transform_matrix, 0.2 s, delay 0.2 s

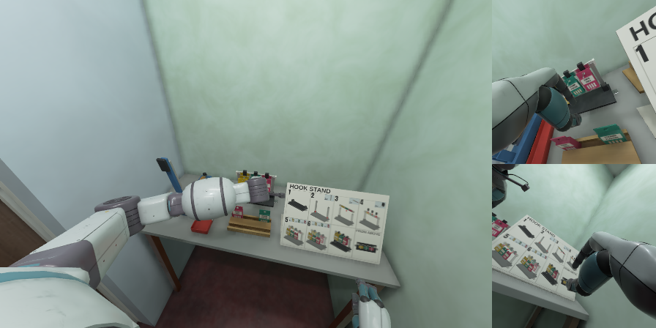R 470 -205 122, 86 -1 -51, 51 -1 86, 15, tips 21 33 153, 23 83 154, 8 54 93. L 714 228 162, 22 11 -97, -88 -39 -25, 13, tips 21 -35 153, 23 -82 155, 9 -54 93. Base. Head 23 32. Camera 120 35 744, 78 33 -53, 39 -92 0
right matrix: 0.012 0.512 0.859 0.470 1.000 -0.006 -0.011 -0.205 -0.001 0.859 -0.512 0.122; gripper: 0.015; thumb: 0.021 0.033 0.153; index: 0.023 0.083 0.154; middle: 0.008 0.054 0.093
left matrix: 0.410 -0.885 0.221 0.714 -0.912 -0.394 0.114 0.228 -0.014 -0.248 -0.969 0.162; gripper: 0.013; thumb: 0.021 -0.035 0.153; index: 0.023 -0.082 0.155; middle: 0.009 -0.054 0.093
base: 0.000 0.000 0.000
head: 0.402 0.558

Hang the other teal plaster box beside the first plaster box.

right matrix: 0.010 0.511 0.860 0.470 1.000 -0.006 -0.009 -0.205 0.001 0.860 -0.511 0.123; index: 0.022 0.084 0.154; middle: 0.008 0.054 0.092
left matrix: 0.413 -0.883 0.225 0.692 -0.911 -0.397 0.111 0.194 -0.009 -0.251 -0.968 0.133; thumb: 0.021 -0.034 0.153
